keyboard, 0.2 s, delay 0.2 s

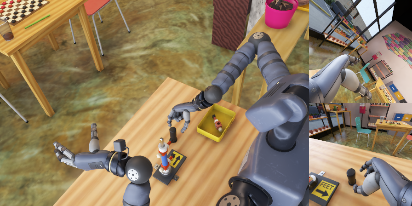R -3 1021 723, -31 84 -44, -82 0 57, 30, tips 15 16 124, 15 78 126, 7 44 74, -10 40 66, -21 39 59. L -297 680 468, -51 4 86, 86 -2 51, 96, tips 15 12 123, 21 -106 124, 4 -106 125, -13 -107 122, -28 -104 102. Camera 1082, -7 76 65, 100 10 0

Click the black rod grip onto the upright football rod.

R> a4 f10 s5 x10 thumb 0 2 0 index 0 -4 0
